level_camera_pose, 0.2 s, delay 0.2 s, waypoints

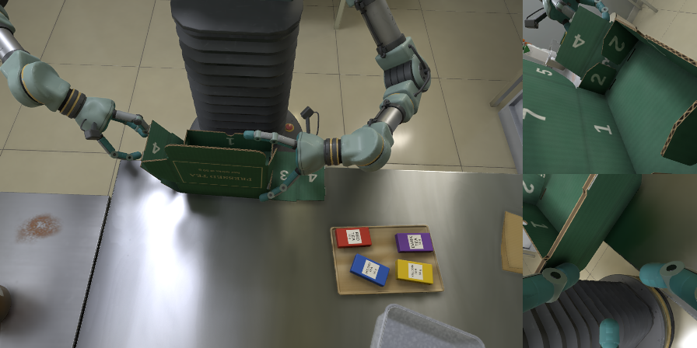R -266 722 450, 73 68 -12, -68 73 -2, 56, tips 0 -36 147, 31 18 146, -31 18 146. L 11 704 399, -96 28 8, 21 47 85, 142, tips 0 93 141, 78 -44 142, -81 -48 139. Base. Camera 789, 2 89 45, 100 -2 0
R433681362573568488432573498056t500500500i500500500m500500500 L503676350404528508521547585142t500500500i500500500m500500500 B500500500

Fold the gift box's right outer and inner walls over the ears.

R443676362573567488432573498056i499500500 L503676350404528508521547586142t500497501m503503502 B500501500
